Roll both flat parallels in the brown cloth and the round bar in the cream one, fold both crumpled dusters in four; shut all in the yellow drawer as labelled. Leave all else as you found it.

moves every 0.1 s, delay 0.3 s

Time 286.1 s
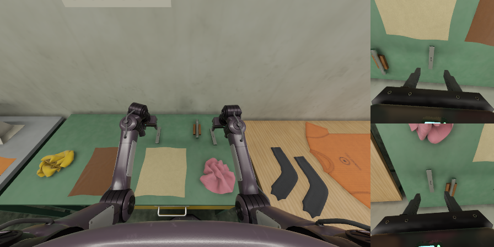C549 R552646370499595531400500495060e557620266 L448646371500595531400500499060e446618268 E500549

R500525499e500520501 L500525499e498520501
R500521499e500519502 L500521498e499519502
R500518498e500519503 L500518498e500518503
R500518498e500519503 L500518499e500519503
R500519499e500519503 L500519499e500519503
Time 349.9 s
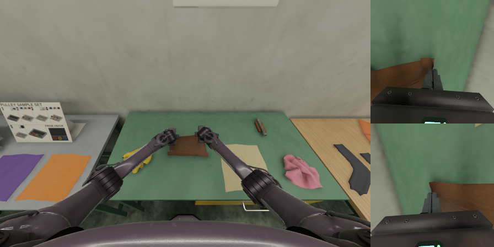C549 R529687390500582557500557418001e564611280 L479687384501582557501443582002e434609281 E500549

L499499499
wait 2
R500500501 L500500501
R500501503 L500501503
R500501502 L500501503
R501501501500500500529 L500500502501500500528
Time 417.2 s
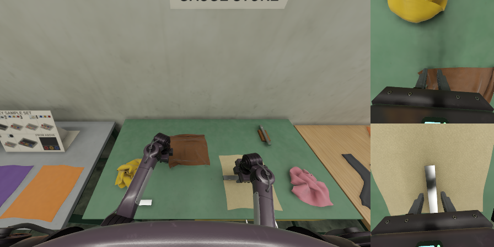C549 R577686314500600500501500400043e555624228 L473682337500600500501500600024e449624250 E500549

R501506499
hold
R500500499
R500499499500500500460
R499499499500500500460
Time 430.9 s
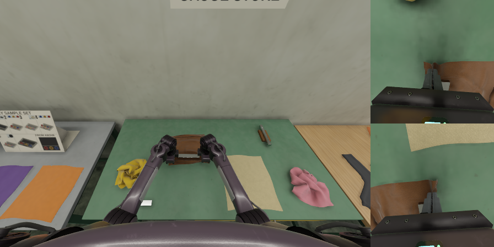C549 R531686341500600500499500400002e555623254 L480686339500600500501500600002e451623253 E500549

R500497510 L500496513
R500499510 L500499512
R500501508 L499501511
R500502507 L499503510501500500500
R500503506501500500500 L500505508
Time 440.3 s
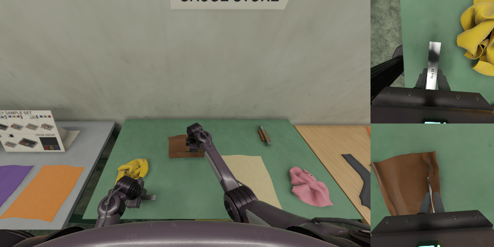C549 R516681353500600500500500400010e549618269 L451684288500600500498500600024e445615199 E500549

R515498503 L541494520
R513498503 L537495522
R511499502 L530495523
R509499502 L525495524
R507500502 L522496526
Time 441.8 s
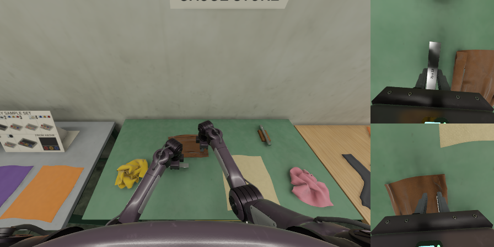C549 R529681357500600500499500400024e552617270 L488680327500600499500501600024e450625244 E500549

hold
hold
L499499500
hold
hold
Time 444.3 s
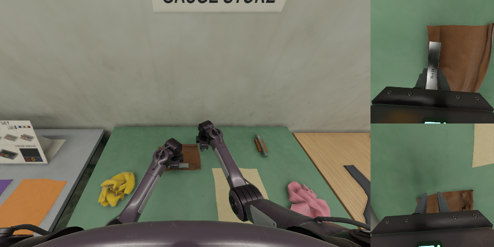C549 R529682357500600500499500400024e552617270 L487681327500600499500501600024e450625244 E500549

L503501501500498500500
L507505504500496500500
L507505504500497500500
L505504501501498500500
L503504500
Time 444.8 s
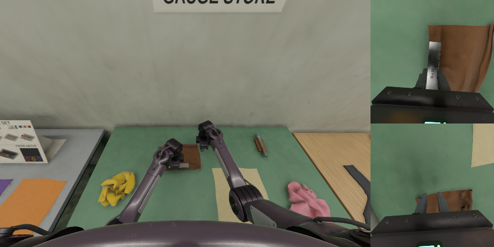C549 R529681358500600500499500400024e553617271 L489682328500600500497500600024e451624246 E500549

L500504498
L499503499500500499500
L500503499
L500503499
L500502499
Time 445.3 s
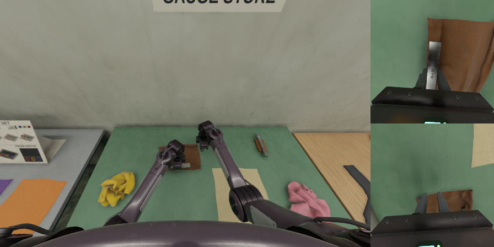C549 R529681357500600500499500400024e552617270 L490685329500600500495500600024e450624247 E500549

L500501499
hold
hold
hold
hold
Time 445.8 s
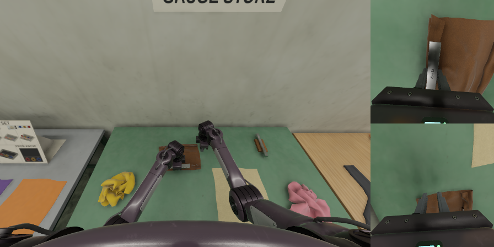C549 R529681357500600500499500400024e552617270 L490687328500600500495500600024e450624247 E500549

hold
L500497499
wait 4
L500499499500500500520
hold
L500499499
hold
hold
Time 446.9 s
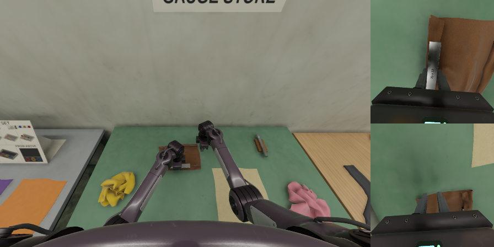C549 R529681357500600500499500400024e552617270 L490687329500600500495500600024e450624247 E500549

hold
hold
hold
L500499499
L499494499
L499488500
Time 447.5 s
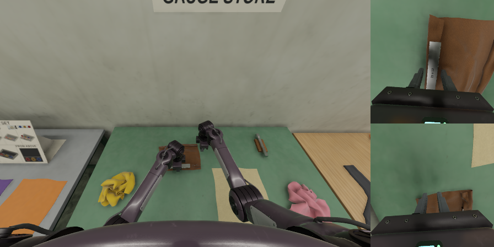C549 R529681358500600500499500400024e552617271 L490686329500600500495500600044e450624248 E500549

L498485500
L496484501500500500496
R498499500 L491490506
R495500501500499500500 L486497513500500500491
R490501502500498500500 L478501522
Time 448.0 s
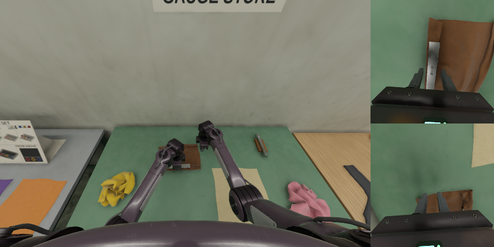C549 R529681358500600500499500400024e552617271 L489680329501600500495500600044e451624247 E500549

R486501503500498500500 L471502530500500500492
R484501504500498500500 L468502535
R484502505500498500500 L468502536500500500495
R485503504500498500500 L472502533
R487502504 L478502528
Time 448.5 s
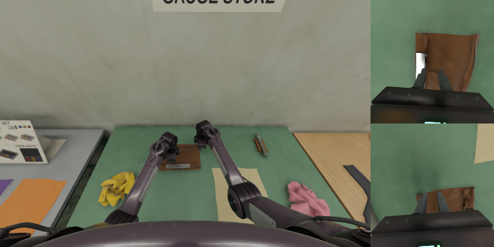C549 R524682359500600500502500400024e550615274 L478681341501600500495500600031e451622257 E500549

R490502502 L485503521
R493502502 L491504516
R495503502 L495506512
R496503502 L497507509
R497502500 L498504505
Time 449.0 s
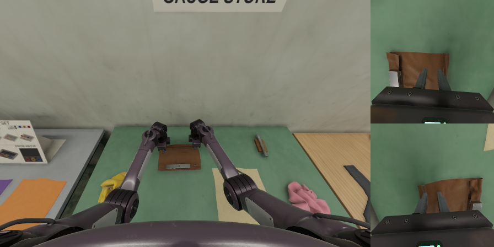C549 R517684362500600500504500400024e548612278 L466683357501600499495501600026e449617269 E500549

R499500499
hold
L501499498
hold
hold
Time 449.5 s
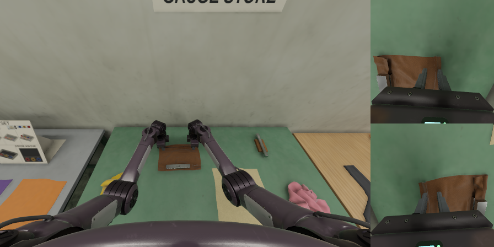C549 R515686363500600500504500400024e547611280 L465685361501600500495500600026e448615273 E500549

hold
R501499498
R501499498
hold
hold
R500499499502507501500 L500499499502493499500
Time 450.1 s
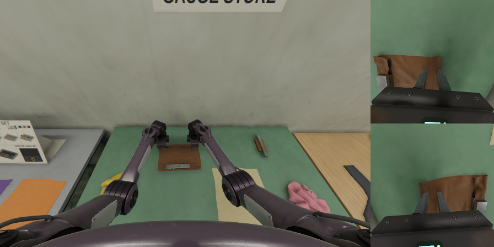C549 R515686363500600500504500400024e547611280 L465685361500600500495500600026e448615273 E500549

R500499500503515503500 L501499500504485497500
R500499500503518504500 L501499500504482497500
R499498501504518504500 L501498500504482497500
R499499500504517503500 L500499500503483497500
R500500501503517503500 L500499501503483497500
R500500501503517503500 L500499501504483497500
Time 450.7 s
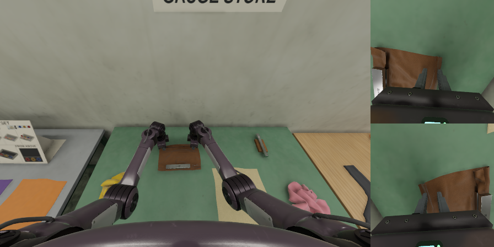C549 R515685363495600505479504402024e547613276 L465685361504600506470495595026e449618269 E500549

R500499501503516503500 L500499500504484497500
R500499500503515503500 L500499500503485497500
R500498501503515503500 L500499501503485497500
R500499501503515503500 L500499501503485497500
R500499501503514503500e503502498 L500499500503486498500
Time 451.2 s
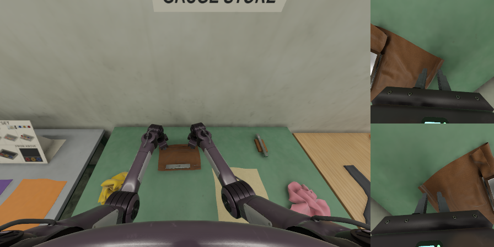C549 R515686364492599512452507413024e546616271 L465685362507599513444493583026e451619264 E500549

R499499501503513503500 L500499500503487498500
R500499500503513503500 L500499500503487498500
R500499500503513503500 L500499501503487498500
R500499501502513502500e503500500 L500499501503487497500
R500499501502512502500 L500499500502488497500
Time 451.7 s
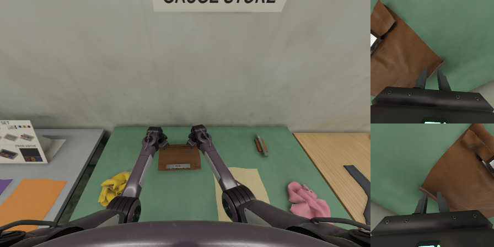C549 R514685366491597521428508432024e546617268 L464685363507597521422492562026e453621261 E500549

R502499501503512502500 L500499500502489498500
R500499500502511502500 L500499500502489498500
R500499500502510502500 L500499500502489498500
R500499501502510502500 L499499501503489499500
R501499501502510502500e502499502 L500499501503490499500e506498501
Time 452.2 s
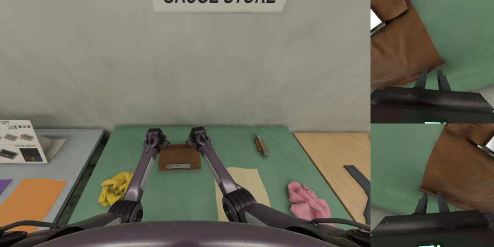C549 R514685367492596526414507449024e546618266 L464685364506596527410494544026e455621259 E500549

R501499501502510502500 L500499500502491498500
R501499500502509502500e503499501 L501499500501492498500
R500499500502508502500 L499499500502492499500
R501499500502508502500 L499499500502492499500
R500499500501507502500 L500499499501492499500
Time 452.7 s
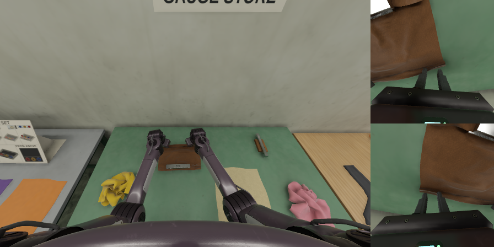C549 R514685368494595531406505467024e547619266 L464685365504595531403496525026e457621258 E500549

R500499500501507501500 L500499500502493499500e499500502
R500499501502506501500 L500499501502494499500
R500499500501506501500 L499499500501494499500e498500503
R500499500501506501500e502499504 L500498500501494499500
R501499500501505501500 L500499500501495499500
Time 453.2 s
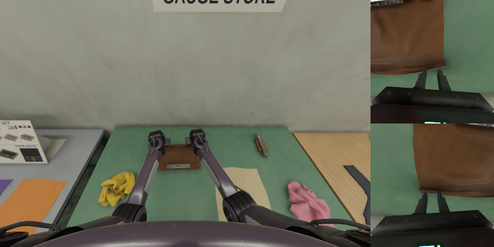C549 R515685369496594535402503481024e546619265 L464685365501594535401497511026e457621257 E500549

R502499500501504501500 L500499500501496499500
R500499500501504501500 L500499500501496499500
R500499500501503501500 L500499500501497499500
R500499500501503501500 L500499500501497499500
R500499500 L500499500
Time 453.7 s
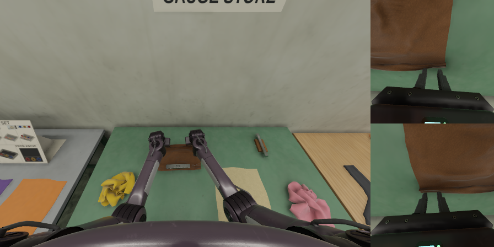C549 R515685369498593537400501491024e547619265 L463685366499593537400499500026e458621257 E500549

R500499500500501500500 L500500500500498500500
R500499500500501500500
R500500500500501500500 L500499500e495500503
R500501501 L500501500e493500503
R500503500 L500504499e495499504
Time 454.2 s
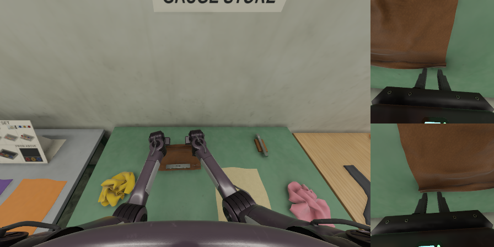C549 R514685370498593537400500495024e546619266 L463685367499593537400500496026e458621257 E500549

R501506500 L500506499
R501508500e503498506 L500507500
R501507500e505498506 L501507501
R501505500e503498506 L501505500
R500502501e500497505 L500502500
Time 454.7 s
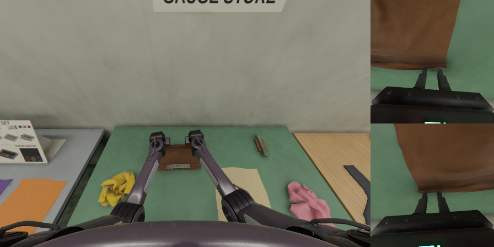C549 R515688371498593537400500495024e547618267 L463688367498593537400500496026e456621258 E500549

R500500501e499497505 L500500502501500500500
R500499502501500500500 L500500503
R500500503 L500500503
R500500503 L500499504
R500499504501500500500 L500500505501500500500
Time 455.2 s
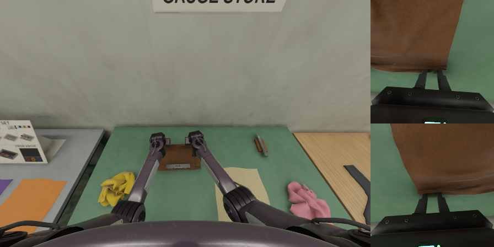C549 R514690372498593538400500495024e547617269 L464690368499593538400500496026e457621260 E500549

R501499505 L500500505
R501500505501500500500 L500499506501500500500
R500500506 L500500508
R500500506501500500500 L500500508501500500500
R500499507502500500500 L500499508502500500500
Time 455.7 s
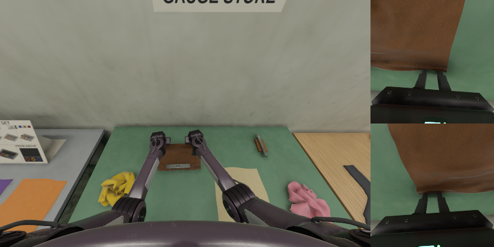C549 R515690375499592539400500495024e547616271 L463690372499592539400500496026e457620263 E500549

R501499506 L500499508
R501500503 L500499504
hold
hold
hold
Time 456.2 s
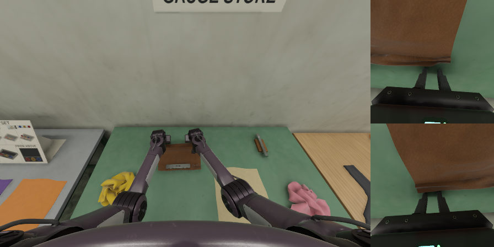C549 R514690378498591540400500495024e546614274 L463690376499591540400500496026e457618266 E500549

hold
hold
R501495498500500500503 L502496498
R501492497500500500504 L503493497500500500503
R500493497 L504492495
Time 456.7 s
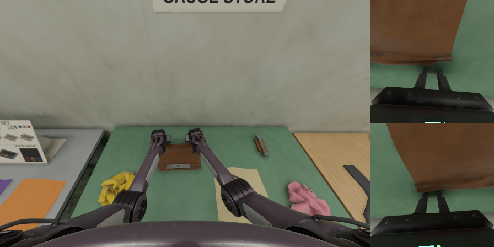C549 R514690378498591541400500495024e546614274 L463690376499591540400500496026e457618266 E500549

R500495495 L505494494
R500497494 L506497493
R501499493 L507500491
R500499494 L507500491
R500501494 L506500492e497501497
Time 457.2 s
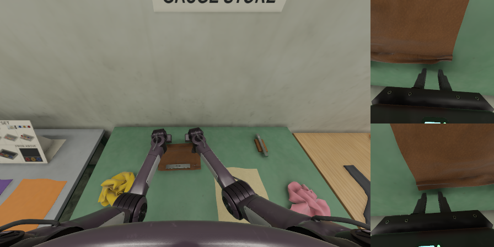C549 R514688377498591540400500495028e547616272 L466687374499591540400500496029e457619263 E500549

R500503496 L503503495e495500500
R500505498 L500505498e496499504
R500505499 L500506500500500500497
R500505499 L500506500
R500503499 L500503499
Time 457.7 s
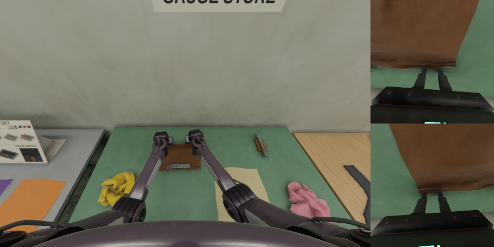C549 R514689375499591540400500495028e547617271 L468689371499591540400500496029e456620261 E500549

L500503498500500500496
hold
L499503498500500501503
R501503499500500500495 L499503498500500501497
hold
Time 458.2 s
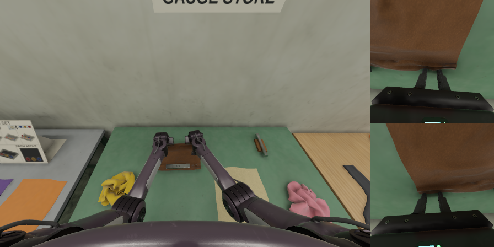C549 R514690376498591541400500495028e546616272 L468690372499591541400501496025e456620263 E500549

hold
L499503498499500500509
hold
hold
hold
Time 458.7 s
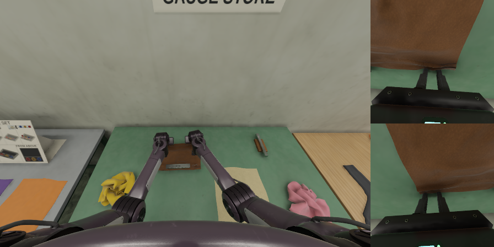C549 R514690376498591541400500495024e546616272 L468690372499591541400501496023e456620262 E500549

R501503498500500500496 L499503498499500501495
hold
hold
hold
hold
hold
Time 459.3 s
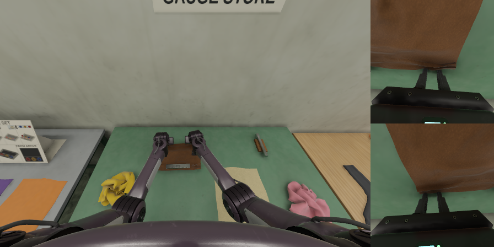C549 R514690376498591542400500495020e547616271 L468690372499591541400501496019e456620263 E500549

R501503498499501500495 L498503498500500500496
hold
hold
hold
R501503498500500500496 L497503498499499501495
